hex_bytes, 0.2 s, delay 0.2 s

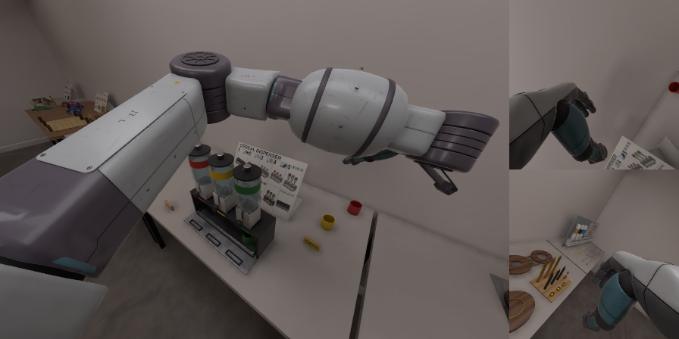R 728 199 -410, 23 97 -11, 89 -26 -38, 67, tips 21 14 153, 30 102 155, 5 102 155. L 315 245 471, -39 67 64, -64 30 -70, 75, tips 21 -10 153, 30 -105 155, 6 -106 155. Base. Camera 686, 0 56 83, 100 0 0

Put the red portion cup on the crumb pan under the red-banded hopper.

8008008008008008006E6800800800800800800800800800A0673991A8BB6FE8A25E0800800800800800800800800800800800800
